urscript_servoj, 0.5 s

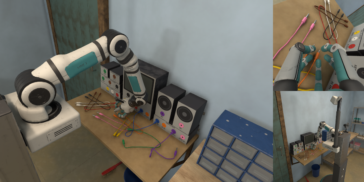R joints 10 64 94 -126 -54 132, 551 84 58, -11 68 -73, 98 -5 -19, 36, tips 0 -27 146, 24 -8 147, 15 21 147, -15 21 146, -25 -8 147. Torso joints 894. Base. Camera -96 -623 853, 63 55 -55, 69 -72 7
servoj([0.1682, 1.1126, 1.6406, -2.2016, -0.9409, 2.3067])
rq_move(197)
set_thumb([0.000, -0.027, 0.146])
set_index([0.024, -0.008, 0.147])
set_middle([0.015, 0.021, 0.147])
set_ring([-0.015, 0.021, 0.146])
set_little([-0.025, -0.008, 0.147])
set_torso([0.894])
set_base([0.000, 0.000, 0.0000])

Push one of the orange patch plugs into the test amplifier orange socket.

servoj([0.1541, 1.1351, 1.5868, -2.2566, -0.9619, 2.3623])
set_ring([-0.015, 0.021, 0.147])
set_little([-0.026, -0.009, 0.147])
set_base([0.000, 0.000, 0.0002])
